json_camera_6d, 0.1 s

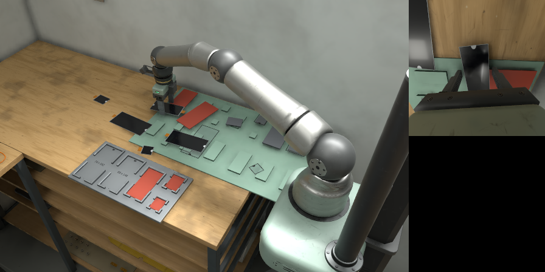R -149 -120 1535, 2 73 68, 37 -64 67, 70. Base. Camera 990, -1 -73 -69
{"arm": {"position": [-0.149, -0.120, 1.535], "rotation": [-0.927, -0.244, 0.285, 0.375, -0.639, 0.671], "gripper": 0.070}, "base": [0.000, 0.000, 0.000]}

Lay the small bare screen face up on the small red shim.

{"arm": {"position": [-0.149, -0.120, 1.535], "rotation": [-0.927, -0.243, 0.286, 0.375, -0.640, 0.671], "gripper": 0.055}, "base": [0.000, 0.000, 0.000]}
